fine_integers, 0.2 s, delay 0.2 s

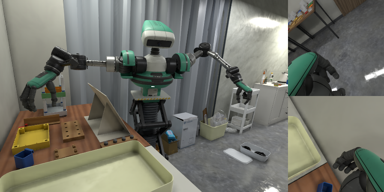R 472 -603 274, 1 -1 -100, 70 -71 2, 62, tips 15 4 125, 21 80 126, 4 84 125, -12 84 122, -27 81 109. L 340 534 205, 0 -1 -100, -91 -41 0, 11, tips 15 -28 124, 16 -65 125, 6 -43 74, -10 -41 66, -21 -39 60. Base. Camera 1135 -388 479, -93 27 -25, 27 96 4
47172,-60254,27351,28911,11865,60,6247,1498,426,12466,2095,7973,12552,425,8373,12530,-1210,8400,12164,-2746,8078,10919,34033,53395,20534,26264,-17091,87,1121,1545,-2823,12405,1551,-6542,12498,642,-4346,7433,-967,-4061,6611,-2094,-3884,5979,0,0,0

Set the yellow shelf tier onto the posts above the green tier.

42713,-61969,24850,30703,7150,-1,3508,1497,2168,12435,2094,6710,12563,426,7130,12537,-1210,7168,12171,-2752,7047,10948,34078,53389,20497,26261,-17092,76,1172,1541,-2820,12402,1538,-6526,12492,637,-4370,7403,-970,-4067,6610,-2068,-3878,5983,16,-5,1
